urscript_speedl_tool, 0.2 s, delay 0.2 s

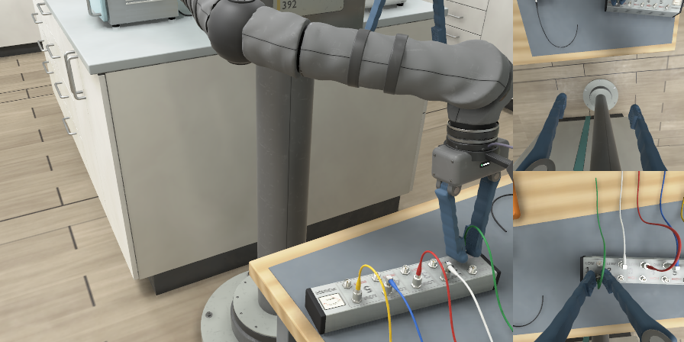R 296 489 587, 8 98 -15, -88 0 -47, 10. L 251 284 883, 0 100 0, -98 0 -21, 124. Camera 546, 0 52 86, 100 1 0

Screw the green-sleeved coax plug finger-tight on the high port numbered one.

speedl(in_tool([-0.003, 0.002, 0.005, -0.27, 0.00, 1.58]), a=5) # right
rq_move(254) # right
speedl(in_tool([0.000, 0.000, 0.000, 0.00, 0.00, 0.00]), a=5) # left
rq_move(0) # left
